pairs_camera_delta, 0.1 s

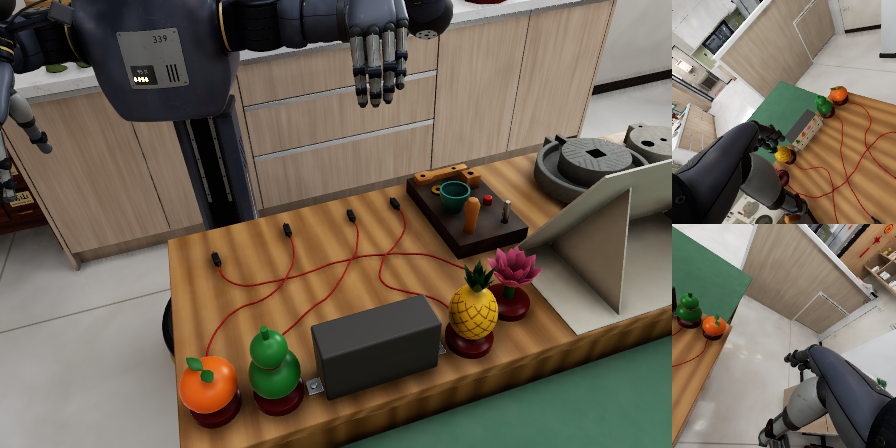R -418 -75 664, 7 77 63, 1 63 -78, 96, tips 15 -12 123, 21 106 124, 4 106 125, -13 107 122, -28 104 102. L 42 -201 694, 8 77 64, 2 -64 77, 89, tips 15 6 124, 21 -98 126, 4 -99 125, -12 -99 122, -28 -100 105. Base. Camera 629, -7 -77 -63

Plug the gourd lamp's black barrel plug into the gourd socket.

R: position x=-4 y=+0 z=+0 rotation rx=-0.1 ry=+0.0 rz=+0.1 | L: position x=+1 y=+14 z=+18 rotation rx=+3.1 ry=+6.2 rz=+2.4 grip=-20 thumb thumb_x=+0 thumb_y=-12 thumb_z=+0 index index_x=+0 index_y=+11 index_z=+0 middle middle_x=+0 middle_y=+12 middle_z=+0 ring ring_x=+0 ring_y=+12 ring_z=+0 little little_x=+1 little_y=+10 little_z=+4 | base forward=+0 left=+0 turn_left=+0.0
